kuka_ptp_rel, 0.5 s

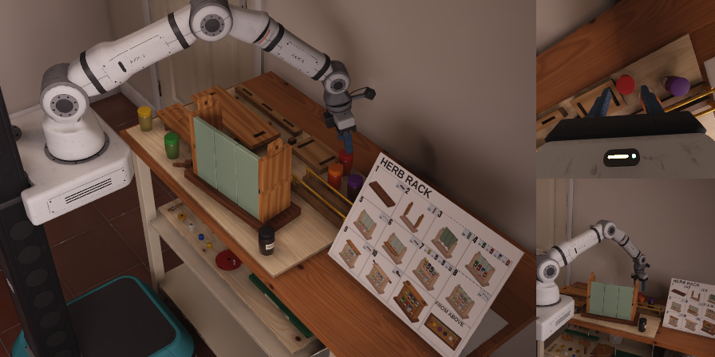R joints 28 59 70 1 40 -6, 700 -329 121, 18 -8 -98, -39 -92 0, 55. Torso joints 598. Base. Camera -419 -1443 1310, 46 61 -65, 80 -61 0

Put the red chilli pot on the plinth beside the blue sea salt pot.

PTP_REL {A1 0.06, A2 1.64, A3 -1.16, A4 0.02, A5 -0.47, A6 -0.08}
